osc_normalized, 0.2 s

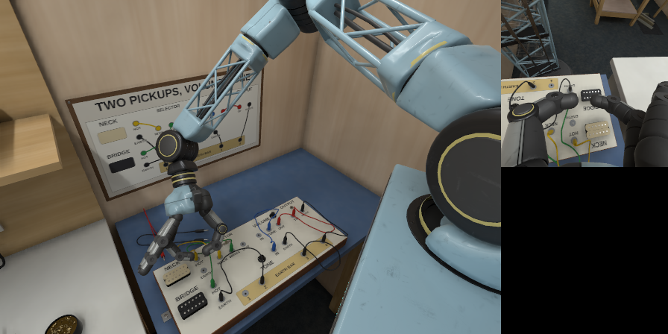R 493 79 170, -57 44 -69, 52 85 11, 18, tips 0 -22 157, 30 124 158, 0 19 160, -30 124 157. Base. Camera 182 341 724, 44 -68 -59, -84 -55 2

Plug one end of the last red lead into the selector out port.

[0.051, -0.008, 0.001, -0.046, -0.039, -0.228, 0.76, 0.000, 0.000, 0.000, 0.000, 0.000, 0.000, 0.000, 0.000, 0.000, 0.000, 0.000, 0.000, 0.000, 0.000, 0.000]
